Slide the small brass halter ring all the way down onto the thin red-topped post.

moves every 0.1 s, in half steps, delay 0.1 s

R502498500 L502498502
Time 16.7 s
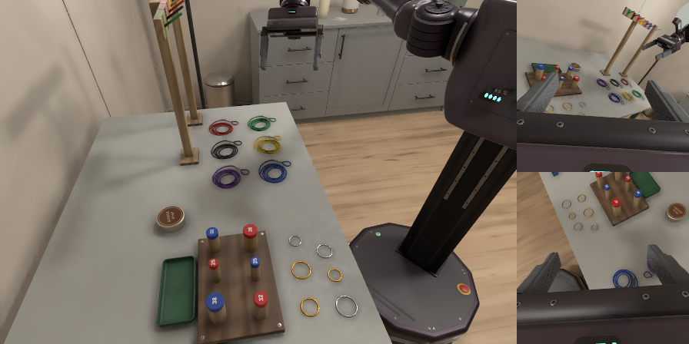C544 R516573411490573433403508523110e580548503 L590570297414507551545463581110e723575291

R502504500 L502504502
R502516502e498518500 L504516500e498520500
R502532502e498536500 L504532500e498536500
R504544500e500542500 L502544500e498544500
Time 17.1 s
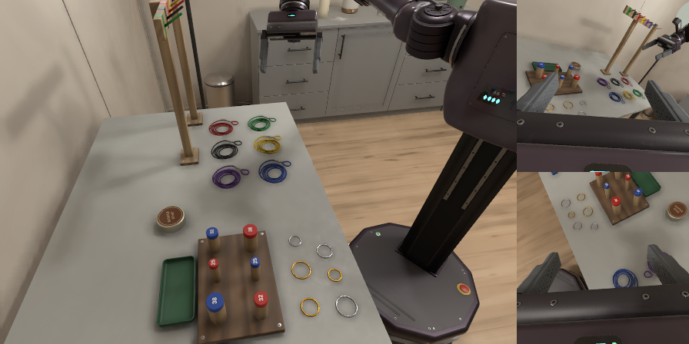C544 R516576411490573433403508523110e580549503 L590573297414507551545463581110e723577291

R502546500e502540500 L502546500e500542500
R502544500e500542500 L502546502e500542500
R502544502e498544500 L504544502e498546500
R502540502e498542500 L504540502e498544500
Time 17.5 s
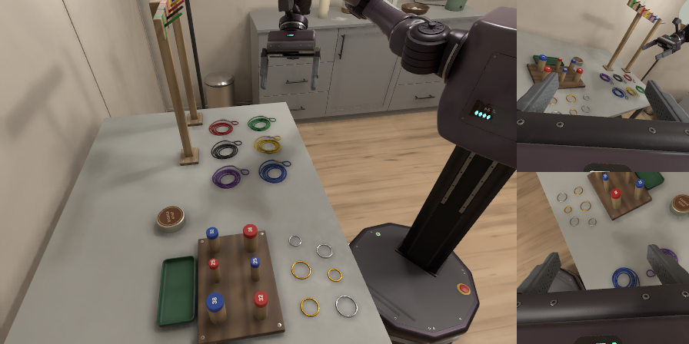C544 R516587411490573433403508523110e580558503 L589584297414507551545463581110e723586291

R502534502e496540498 L502534502e498542498
R502522500e494536498 L502522500e496538498
R502508500e494516498
Re494506500
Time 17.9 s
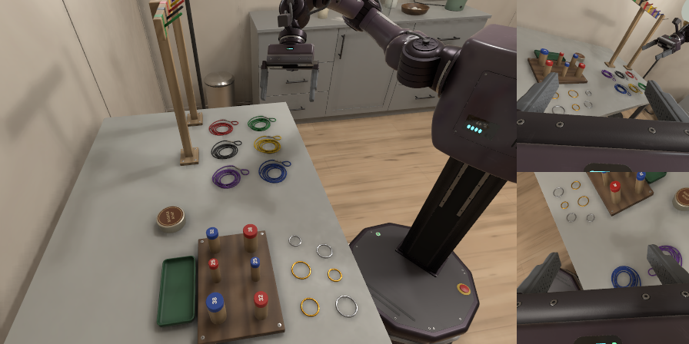C544 R516594411490573433403508523110e580567503 L589590297414507551545463581110e723595291

hold
hold
hold
R509504482500502500500
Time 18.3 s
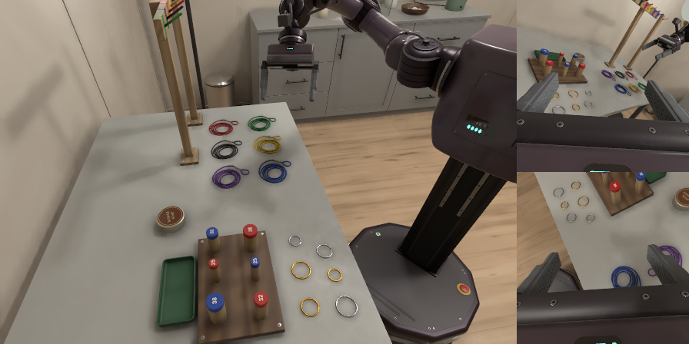C544 R516593411490573433403508523110e580568503 L590590297414507551545463581110e723595291

R516512463500504502500
R523520443500508502500
R527526429500510502500
R530530419502510502500
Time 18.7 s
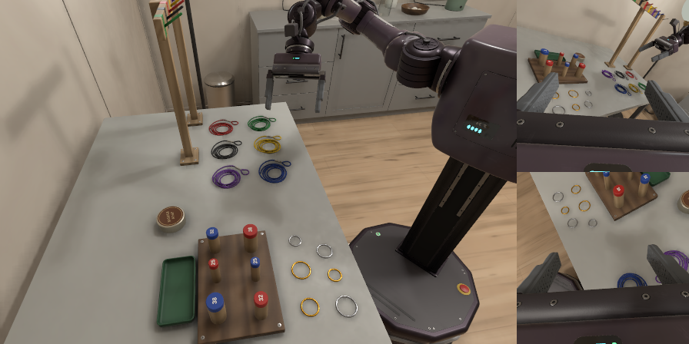C544 R520597401487573433404507527110e577570502 L590590297414507551545463581110e723595291

R530534415502510502500
R530538413500510504500
R530540415500510504500
R530542415500512502500
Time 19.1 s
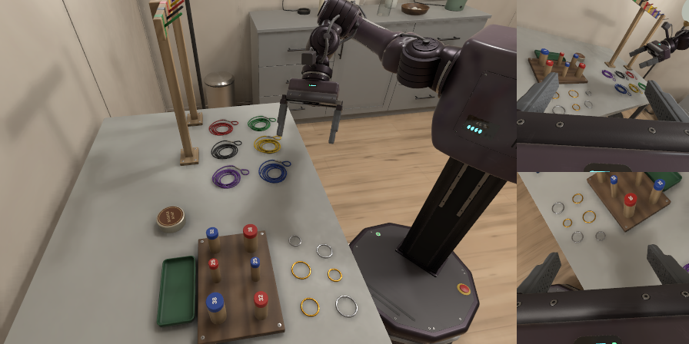C544 R526605382480574435406505534110e565571497 L589590297414507551545463581110e723595291

R530542417500512502460
R528544417500510504460
R528548419502510504460
R526552421504512502500e422548378
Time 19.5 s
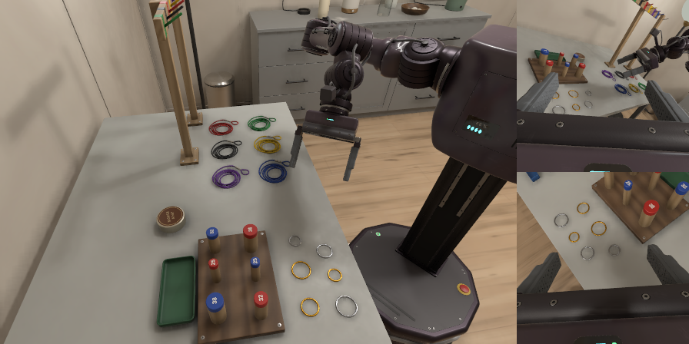C544 R532615363474574438409503542110e545579481 L590590297414507551545463581110e723595291

R526554423506512498500e438534373
R528556425516510495460e445516361
R527562431527510489471e457492352
R525568435531510485500e477472355
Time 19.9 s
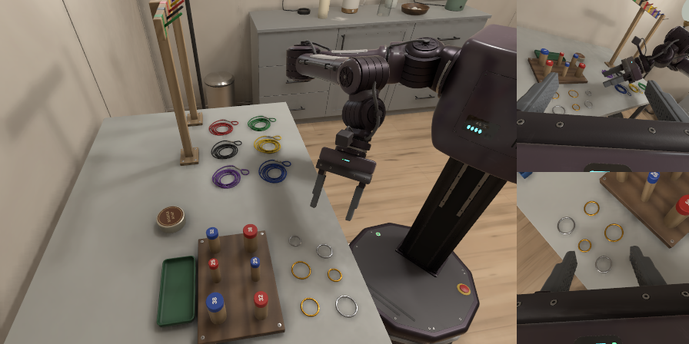C544 R538628346471580447413502550060e531586452 L589590297414507551545463581110e723595291

R523572441529510485500e492468373
R518572453527506487500e501470396
R514568467523504487500e508476420 Le496502498
R507554482517502489500e507482446
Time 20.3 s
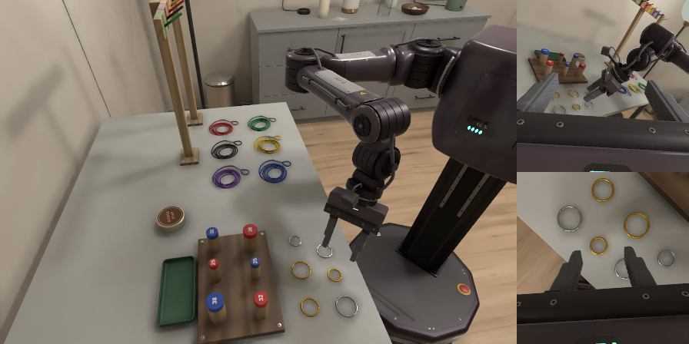C544 R542644333478592468417499555053e528580425 L590590296414507551545463581110e723595291

R502536494510500492500e505486472 Le496508500
R500518500e502492490
R500504502500500498500
hold
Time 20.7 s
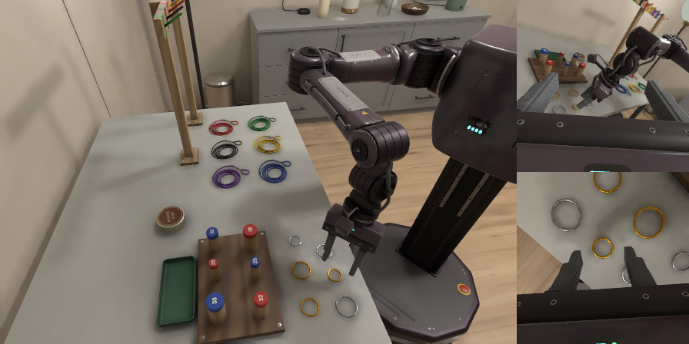C544 R542652331482595475417499556053e529577417 L590590296414507551545463581110e723595291

hold
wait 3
R502498504
hold
R500498504
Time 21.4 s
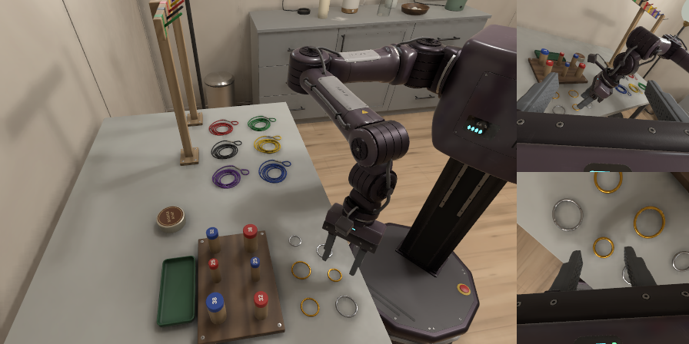C544 R542651331483595474417500556053e529577417 L590590296414507551545463581110e723595291

hold
hold
R494514494e502494490
R489528485e505490480
R491532488
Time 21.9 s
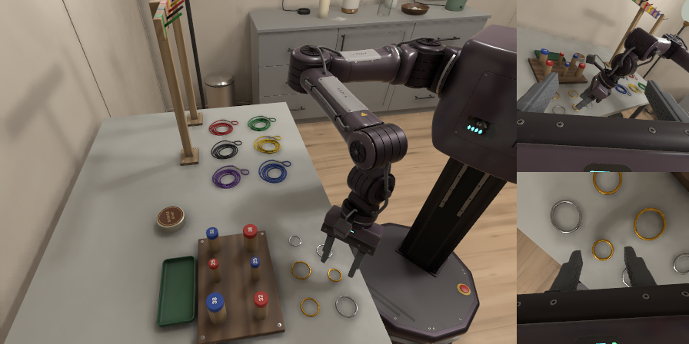C544 R541653330482595474417500556053e529576417 L590590296414507551545463581110e723595291

R494530494
R498522500
R500514502
hold
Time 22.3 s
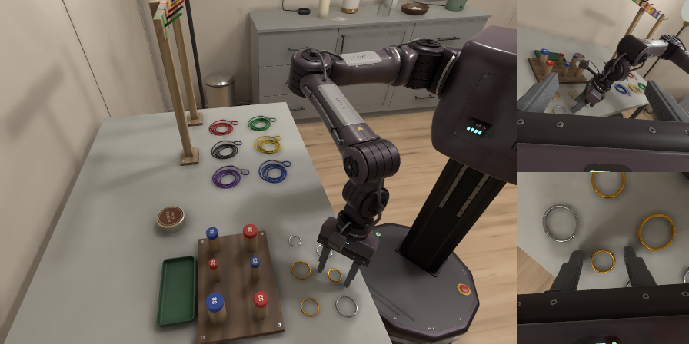C544 R540659329483595474417500556053e530577415 L590590296414507551545463581110e723596291

hold
R500502502
R500502502500500500478
hold
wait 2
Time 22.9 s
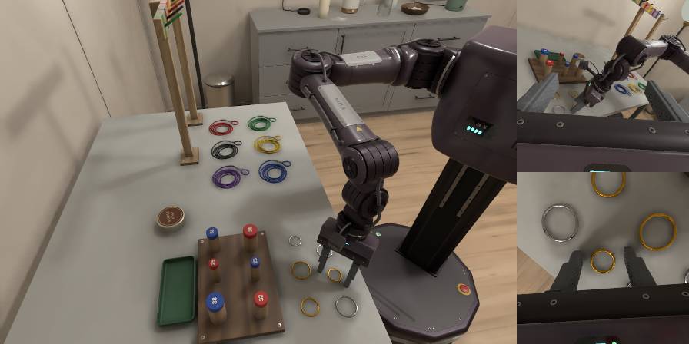C544 R540660329483595474417500556046e529578415 L590590296414507551545463581110e723596291

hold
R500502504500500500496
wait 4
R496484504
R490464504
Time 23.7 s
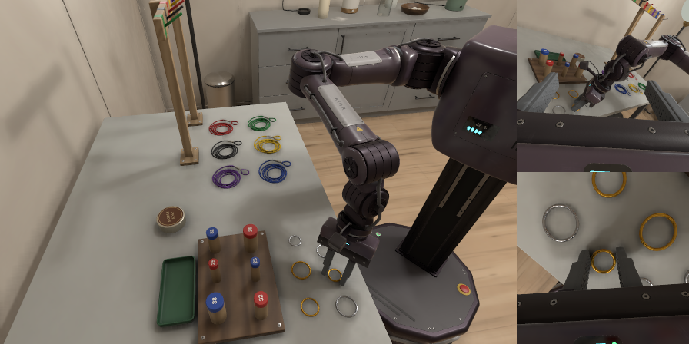C544 R540660329483595474417500556032e529578415 L590590296414507551545463581110e723596291

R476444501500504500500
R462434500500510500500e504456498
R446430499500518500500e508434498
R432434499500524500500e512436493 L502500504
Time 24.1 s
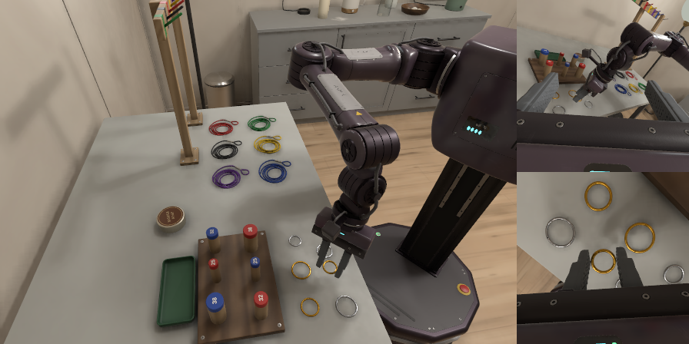C544 R535649329482595475419500559033e530572416 L590590296414507551545463581110e723595291

R420444498500526500500e512452491
R414454498500526500500e517450485
R410466500500528502500e517458479
R406474499500528502500e513482473
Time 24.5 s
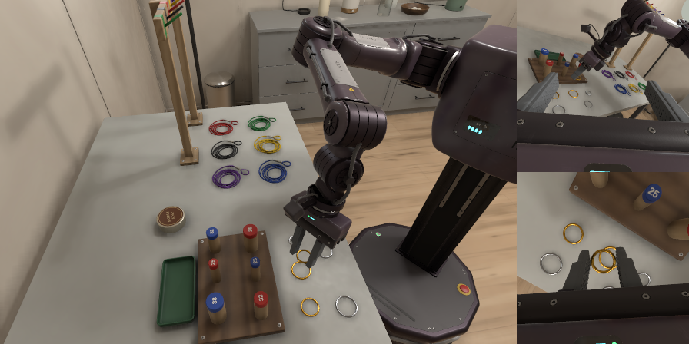C544 R518637328478595479431500573032e532559415 L590590296414507551545463581110e723595291

R406484497500526500500
R404492497500526500500
R404498499500526502500
R406500499498526502500
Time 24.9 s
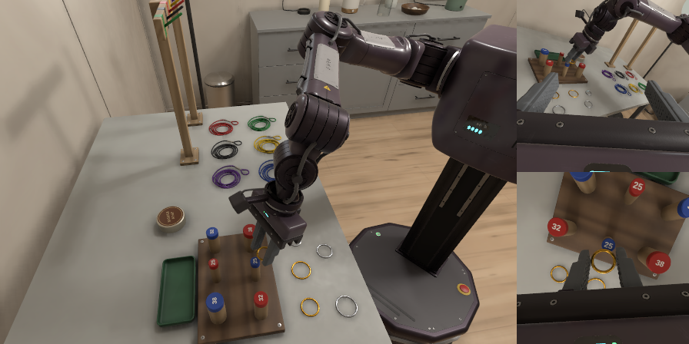C544 R497633327474595485448500586032e535557408 L590590296414507551545463581110e723595291

R414506500498520502500
R426508498500512502500
R446508499
R466506500
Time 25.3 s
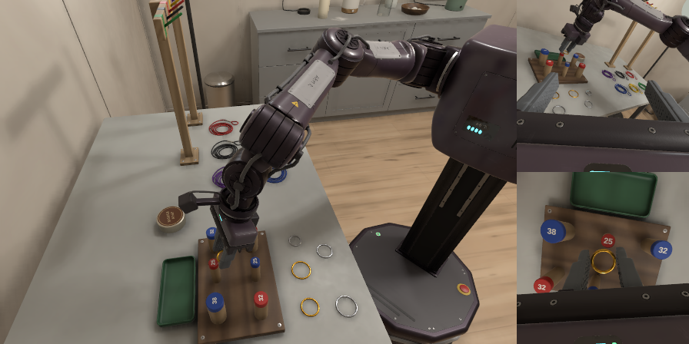C544 R478634326472595489462500592032e539562395 L590590297414507551545463581110e723595291

R484502503
R498500504
hold
hold
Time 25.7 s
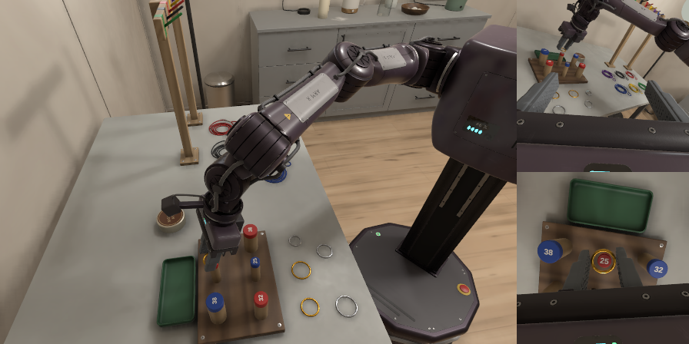C544 R472635325471595489462500592032e542566389 L590590296414507551545463581110e723595291

hold
hold
R504500506
R506500508
hold
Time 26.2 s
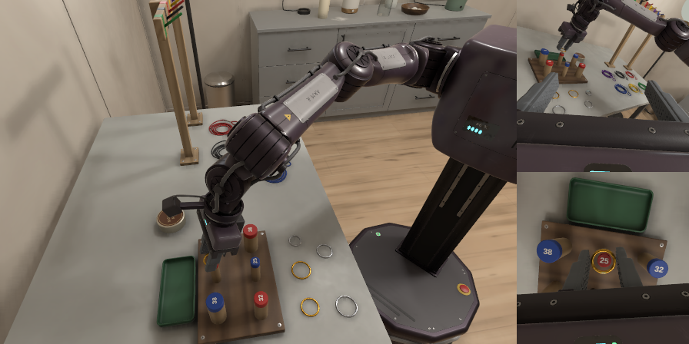C544 R473635325471595489462499592032e542566390 L590590296414507551545463581110e723595291

hold
hold
R504506506
R506514506
R504518506
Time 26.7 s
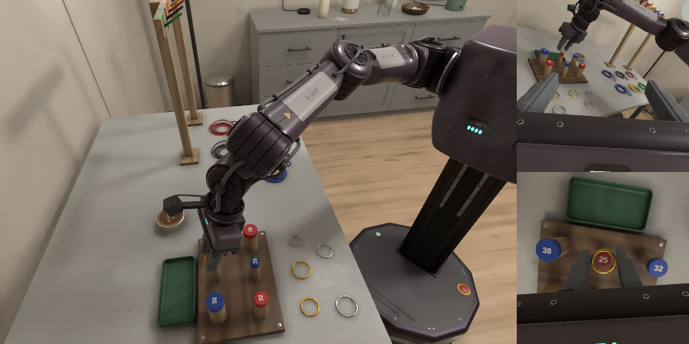C544 R473636326471595489462499592032e541565391 L590590296414507551545463581110e723595291

R504518504
R502518504
R502522504
R502536506
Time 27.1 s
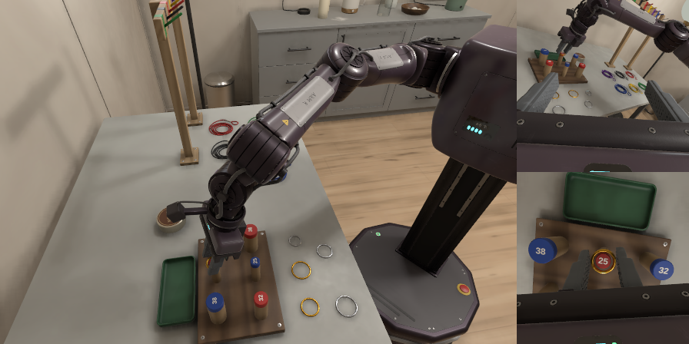C544 R473640326471595489462499592032e540567392 L590590296414507551545463581110e723595291

R502548504
R502552504
R504550504
R502538504
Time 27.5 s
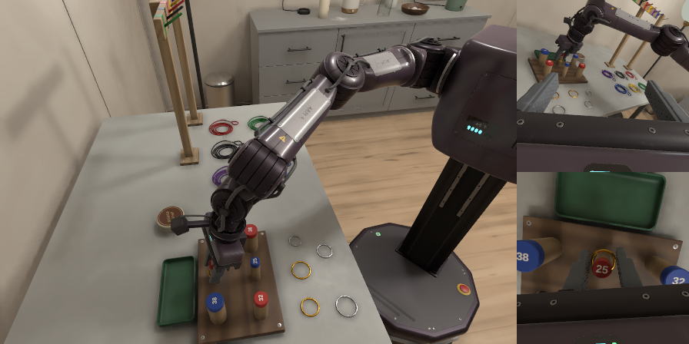C544 R473650326471595489462499592032e540572392 L590590296414507551545463581110e723595291

R502524504
R504510504
hold
hold
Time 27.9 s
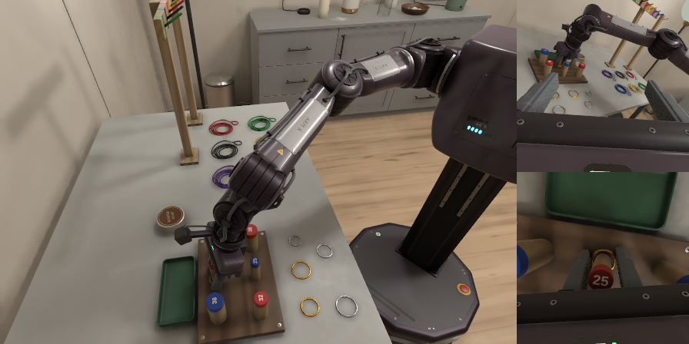C544 R473656326471595489462499592032e539575391 L590590297414507551545463581110e723595291

hold
R502502504500500500516
hold
hold
hold
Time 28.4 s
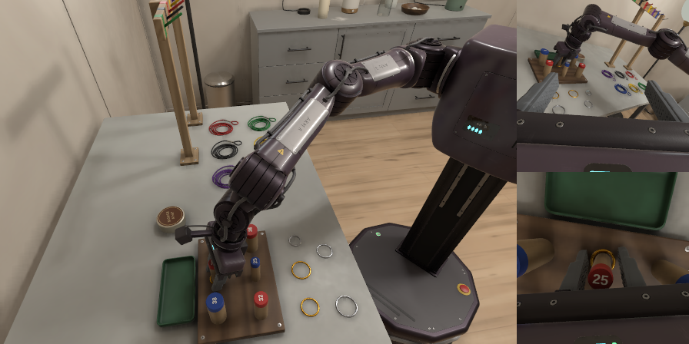C544 R473656326471595489462499593044e539575391 L590590297414507551545463581110e723595291

R504502502
hold
R504492502
R504474502
R504446504
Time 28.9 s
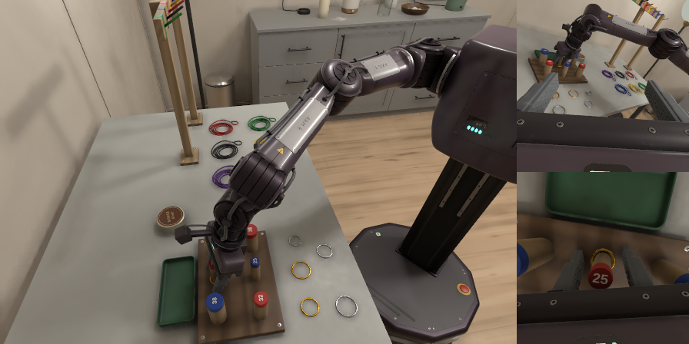C544 R473655326471595489462499592048e539575392 L590590296414507551545463581110e723595291

R506424506
R508416508498500506500
R508418508493500516500
R510422508489500525500
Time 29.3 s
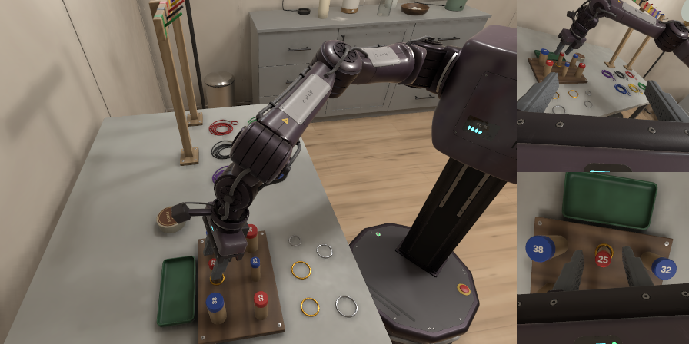C544 R474639326467594487462499592048e538567395 L590590296414507551545463581110e723595291

R516426509487500529500e483454567
R520436509489500525500
R518452509491500520500
R510472504495500512500
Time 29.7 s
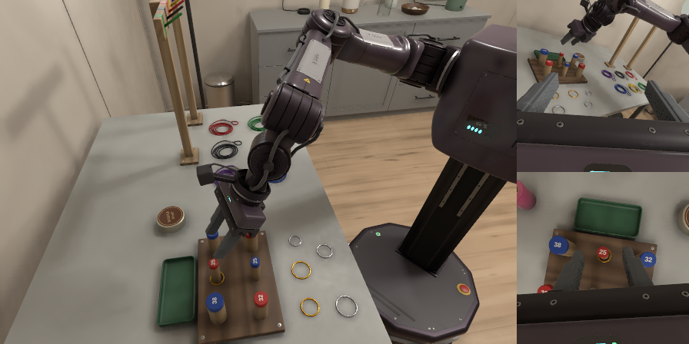C544 R477624328450584479462500592048e534556411 L590590297414507551545463581110e723595291

R504488502
R502498502500500500500
hold
hold
hold
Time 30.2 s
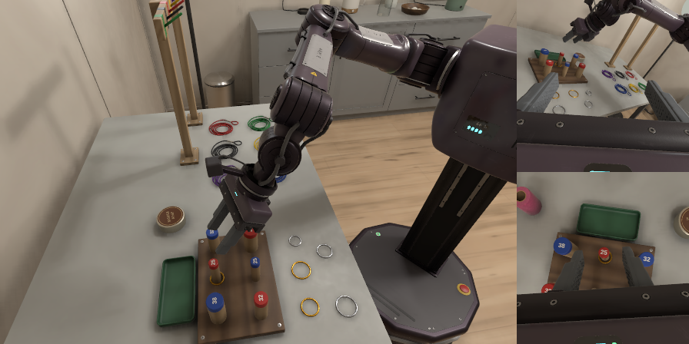C544 R478621328447582478462500592048e534555414 L590590296414507551545463581110e723595291

R500500502
R498498500
hold
hold
hold
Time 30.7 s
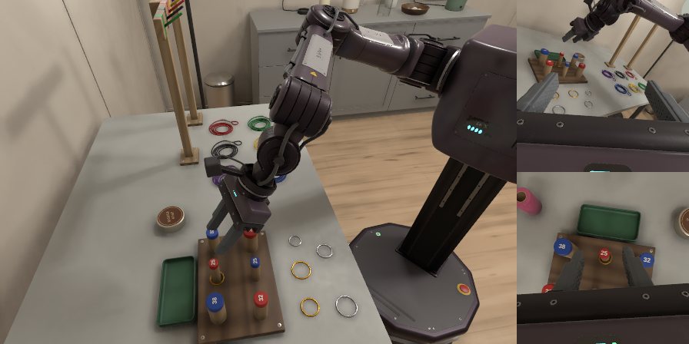C544 R478621328447582478462500592048e534555414 L590590296414507551545463581110e723595291

hold
hold
hold
hold
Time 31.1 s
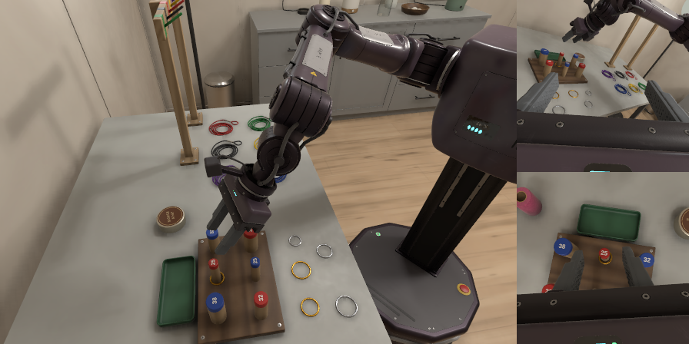C544 R478621328447582478462500592048e534555414 L590590297414507551545463581110e723595291

hold
hold
hold
hold
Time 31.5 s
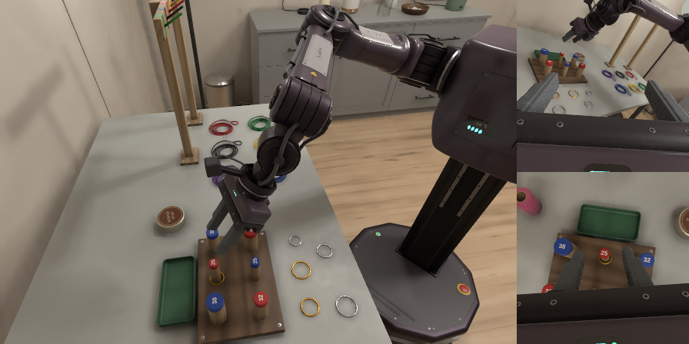C544 R478621328447582478462500592048e534555414 L590590297414507551545463581110e723595291

done
